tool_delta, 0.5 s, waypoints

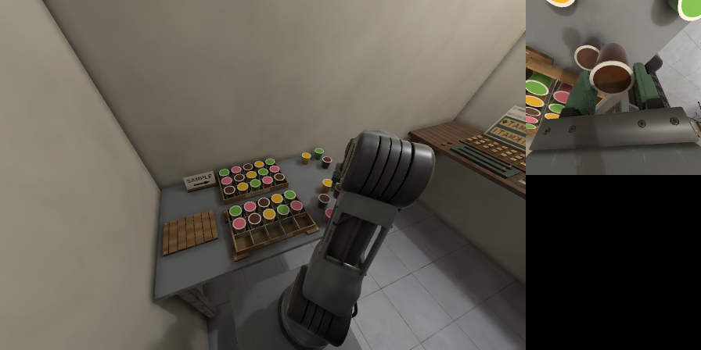R 313 528 466, 0 100 1, 91 0 -42, 50. Camera 662, 0 70 72, 100 0 0

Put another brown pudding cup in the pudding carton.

R357403518500500500498
